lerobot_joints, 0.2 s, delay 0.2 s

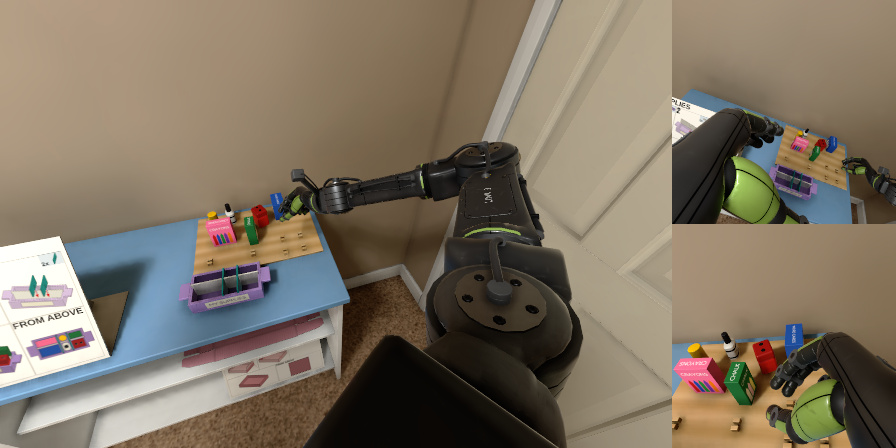R joints 75 77 -101 96 23 -23 131, 562 -420 930, 51 49 -71, 69 -72 0, 15, tips 15 32 124, 24 62 126, 7 62 126, -10 40 66, -22 39 59. L joints 100 38 -39 96 95 -90 82, 439 81 1391, -12 -77 -62, -99 7 11, 96, tips 15 12 123, 21 -106 124, 4 -106 125, -13 -107 122, -28 -104 102. Torso joints 456. Base. Head -50 43. Camera 75 -65 1430, 47 -57 -68, -77 -64 0
{"right_j1.pos": 75.2, "right_j2.pos": 76.7, "right_j3.pos": -101.3, "right_j4.pos": 95.9, "right_j5.pos": 23.4, "right_j6.pos": -22.8, "right_j7.pos": 131.0, "right_grip.pos": 15, "right_thumb_x.pos": 15.0, "right_thumb_y.pos": 32.1, "right_thumb_z.pos": 124.4, "right_index_x.pos": 23.8, "right_index_y.pos": 61.5, "right_index_z.pos": 125.7, "right_middle_x.pos": 6.5, "right_middle_y.pos": 61.8, "right_middle_z.pos": 125.6, "right_ring_x.pos": -10.0, "right_ring_y.pos": 40.1, "right_ring_z.pos": 66.0, "right_little_x.pos": -21.8, "right_little_y.pos": 39.5, "right_little_z.pos": 59.1, "left_j1.pos": 99.6, "left_j2.pos": 38.0, "left_j3.pos": -39.4, "left_j4.pos": 96.4, "left_j5.pos": 95.2, "left_j6.pos": -89.7, "left_j7.pos": 81.7, "left_grip.pos": 100, "left_thumb_x.pos": 15.0, "left_thumb_y.pos": 12.0, "left_thumb_z.pos": 123.1, "left_index_x.pos": 21.1, "left_index_y.pos": -105.6, "left_index_z.pos": 124.2, "left_middle_x.pos": 4.0, "left_middle_y.pos": -106.2, "left_middle_z.pos": 125.3, "left_ring_x.pos": -12.6, "left_ring_y.pos": -106.9, "left_ring_z.pos": 121.5, "left_little_x.pos": -28.1, "left_little_y.pos": -104.4, "left_little_z.pos": 102.2, "t1.pos": 455.5, "forward.pos": 0.0, "left.pos": 0.0, "turn_left.pos": 0.0, "pan.pos": -50.3, "tilt.pos": 42.6}

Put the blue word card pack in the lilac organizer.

{"right_j1.pos": 75.3, "right_j2.pos": 76.1, "right_j3.pos": -101.5, "right_j4.pos": 95.0, "right_j5.pos": 23.9, "right_j6.pos": -22.5, "right_j7.pos": 130.7, "right_grip.pos": 15, "right_thumb_x.pos": 15.0, "right_thumb_y.pos": 32.2, "right_thumb_z.pos": 124.4, "right_index_x.pos": 23.8, "right_index_y.pos": 61.5, "right_index_z.pos": 125.7, "right_middle_x.pos": 6.6, "right_middle_y.pos": 62.2, "right_middle_z.pos": 125.7, "right_ring_x.pos": -10.0, "right_ring_y.pos": 40.2, "right_ring_z.pos": 66.2, "right_little_x.pos": -21.6, "right_little_y.pos": 39.5, "right_little_z.pos": 59.2, "left_j1.pos": 99.5, "left_j2.pos": 37.6, "left_j3.pos": -39.7, "left_j4.pos": 95.7, "left_j5.pos": 95.0, "left_j6.pos": -89.5, "left_j7.pos": 81.2, "left_grip.pos": 100, "left_thumb_x.pos": 15.0, "left_thumb_y.pos": 11.9, "left_thumb_z.pos": 123.1, "left_index_x.pos": 21.1, "left_index_y.pos": -105.6, "left_index_z.pos": 124.2, "left_middle_x.pos": 4.0, "left_middle_y.pos": -106.2, "left_middle_z.pos": 125.3, "left_ring_x.pos": -12.6, "left_ring_y.pos": -106.9, "left_ring_z.pos": 121.5, "left_little_x.pos": -28.2, "left_little_y.pos": -104.4, "left_little_z.pos": 102.2, "t1.pos": 455.6, "forward.pos": 48.5, "left.pos": -29.2, "turn_left.pos": 0.3, "pan.pos": -50.3, "tilt.pos": 42.5}
